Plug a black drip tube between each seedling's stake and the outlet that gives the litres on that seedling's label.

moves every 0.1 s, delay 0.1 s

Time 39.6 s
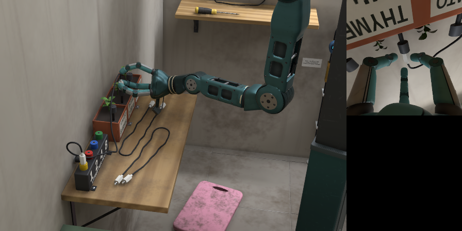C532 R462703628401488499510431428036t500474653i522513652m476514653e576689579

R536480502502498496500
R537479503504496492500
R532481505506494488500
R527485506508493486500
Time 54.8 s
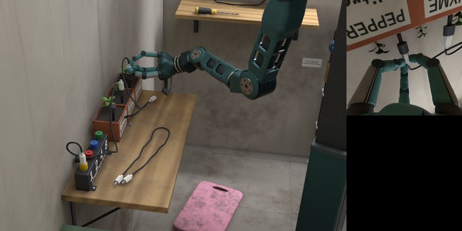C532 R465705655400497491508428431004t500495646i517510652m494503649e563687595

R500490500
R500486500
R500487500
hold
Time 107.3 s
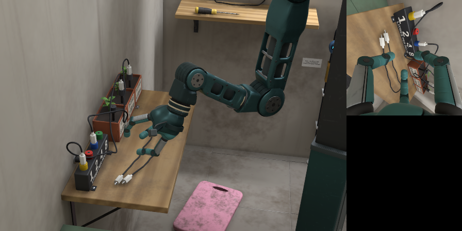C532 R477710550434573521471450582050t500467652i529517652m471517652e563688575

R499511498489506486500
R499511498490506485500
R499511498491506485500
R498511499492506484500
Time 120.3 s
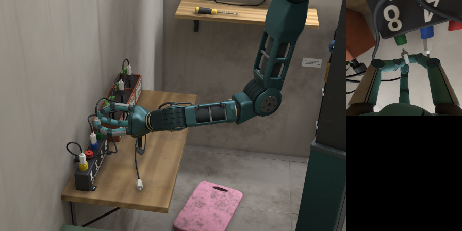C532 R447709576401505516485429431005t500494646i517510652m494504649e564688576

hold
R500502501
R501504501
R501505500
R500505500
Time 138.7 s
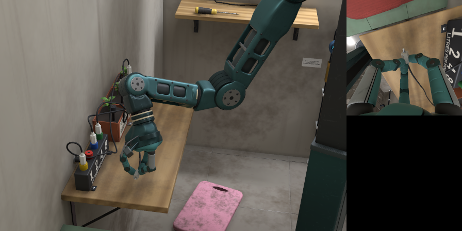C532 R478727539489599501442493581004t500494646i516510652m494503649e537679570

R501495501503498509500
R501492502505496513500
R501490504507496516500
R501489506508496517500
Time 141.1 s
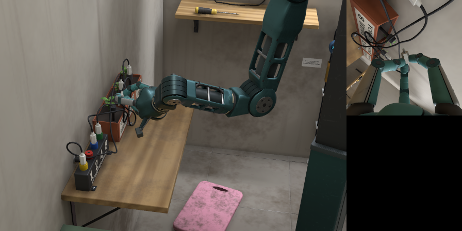C532 R464697592429516569468406488004t500494646i517510652m494503649e559687573

R493502513517500493500
R493503511517500493500
R493504509517499492500
R493505506516499491500
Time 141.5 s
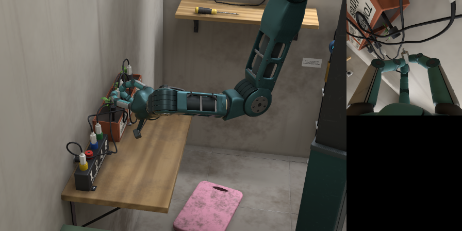C532 R461698597430504571459416464004t500494646i517510652m494503649e556686573

R494506505515499491500
R495505503512498493500
R497504501507499495500
R499502500503500497500
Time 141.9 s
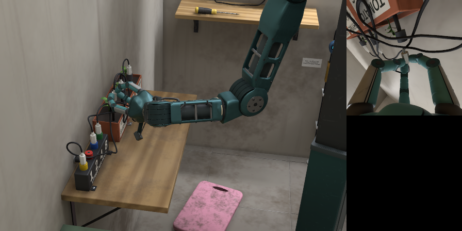C532 R458700598429499570451429450004t500494646i517510652m494503649e553686572

hold
R500500500
hold
hold
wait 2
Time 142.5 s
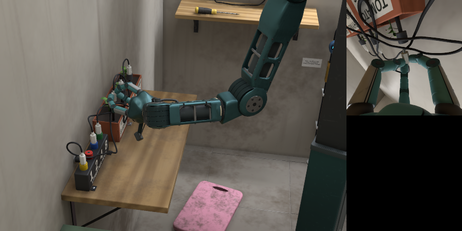C532 R458700598429500570450430449004t500494646i517510652m494503649e553686572

hold
hold
hold
hold
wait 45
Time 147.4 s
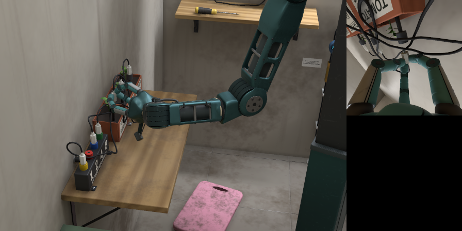C532 R458700598429500570450430449004t500494646i517510652m495503649e553686572

hold
hold
hold
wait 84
R499496500500504500500
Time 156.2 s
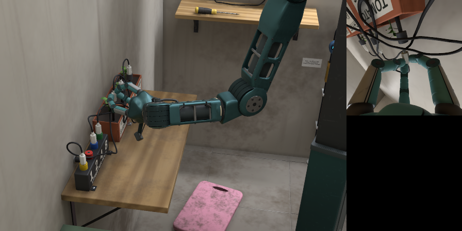C532 R458700598429500570450430449004t500494646i517510652m495503649e553686572

R497494499501509500500
R496496499500512499500
R495500499500511499500
R497503499500507500500
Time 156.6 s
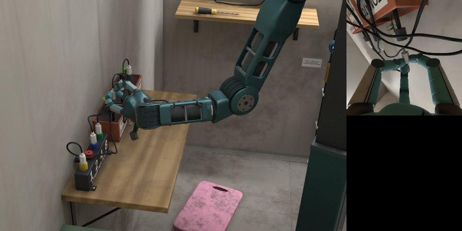C532 R457698598440500580443430457004t500494646i517510652m495503649e543682568

R500505500
R501505501
R501503501500499500500
R504502500500494500500
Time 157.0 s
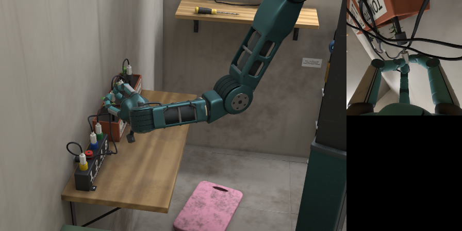C532 R457700599442499581442430458004t500494646i517510652m495503649e542681567

R507503500500488500500
R509503501500485500500
R508503503500484500500
R505503503500484500500
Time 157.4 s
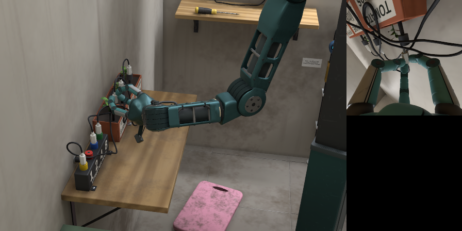C532 R460702598426500568452430447004t500494646i517510652m495503649e556686573

R502502503500484500500
R499501503500484500500
R497501503500484500500
R495501504500485500500
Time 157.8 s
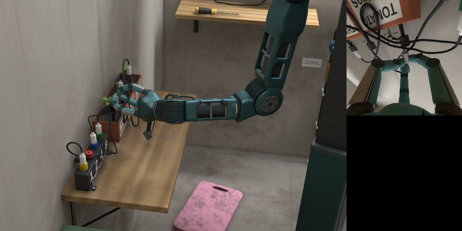C532 R459702599412500548466430437004t500494646i517510652m495503649e568689578

R495500504500486500500
R496499503500490500500
R496499501500494501500
hold
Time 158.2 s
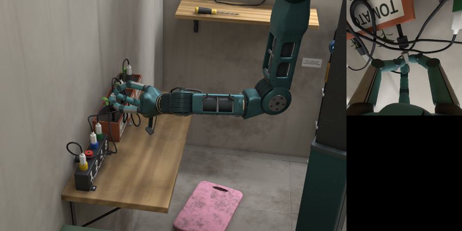C532 R457702600406500534476430433004t500494646i517510652m495503649e572689579

hold
hold
R500500501
hold
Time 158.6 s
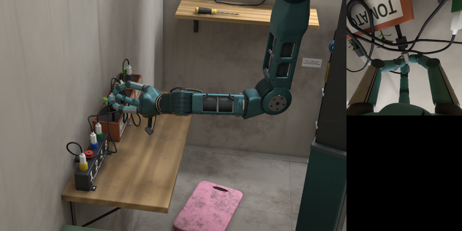C532 R457702600406499533477430433004t500494646i517510652m495503649e572689579

hold
hold
hold
hold
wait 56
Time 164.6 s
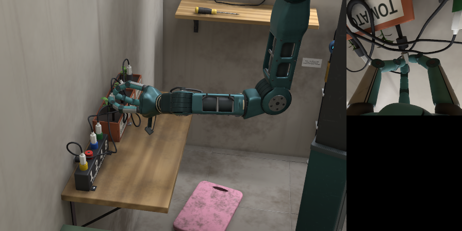C532 R457702600406499533477430433004t500494646i517510652m495503649e572689579

hold
hold
hold
hold
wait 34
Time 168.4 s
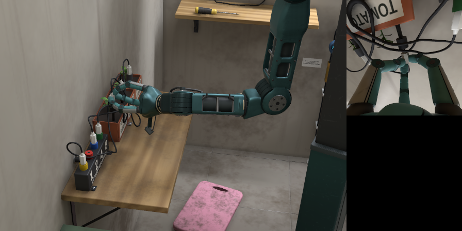C532 R457702600406499533477430433004t500494646i517510652m495503649e572689579

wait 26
R500500499501500499500
R501501498
hold
R500501499
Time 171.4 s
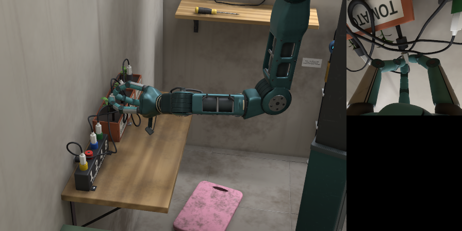C532 R457702600406500533476431432004t500494646i517510652m495503649e572689579

R500502500
R500503500
R500506500
R500508500
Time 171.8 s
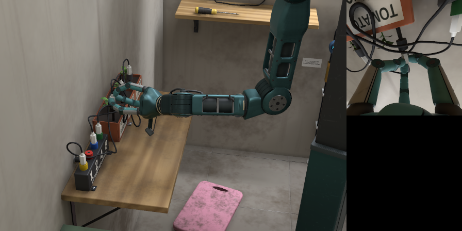C532 R457703599406499533476430432004t500494646i517510652m494503649e572689579

R500510500500500499500
R500513500
R500515500
R500517500
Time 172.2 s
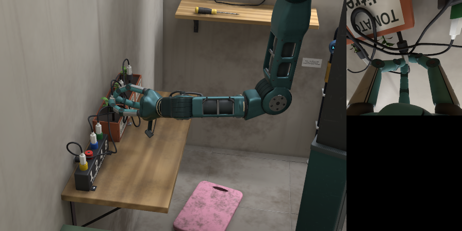C532 R457704599406498533478430432004t500494646i516510652m494503649e572689579

R500520500
R499519500
hold
R500519500
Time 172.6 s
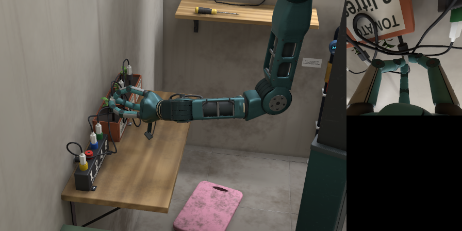C532 R457706599406496533479430432004t500494646i517510652m494503649e571689579

hold
R500517500
R500510500
R500503500
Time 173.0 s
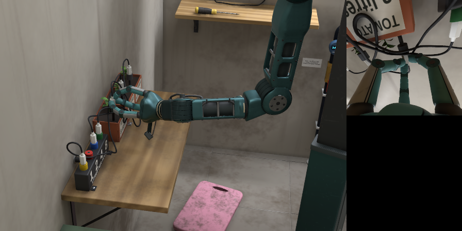C532 R457706599406497533478430432004t500494647i516510652m494503649e572689579

R500501500
hold
hold
R500500500
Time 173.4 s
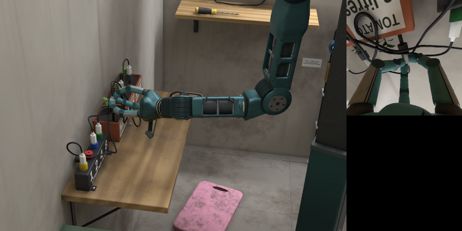C532 R457705599406500533476430432004t500494647i516510652m494503649e572689579

R499499500
R499498500
Rt500523482i456475458m534480463
R500498500
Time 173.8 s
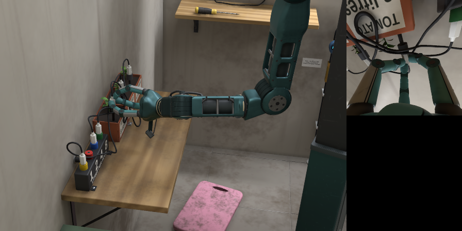C532 R457705599406501533476431432004t500494647i517510652m495503649e572689579

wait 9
Rt500520485i459477464m531482468
R500499500t500503496i476486484m513492488
R500500500t500483504i500500498m489507501
Rt500475506i510506501m479512504
Ri511506500m476514504
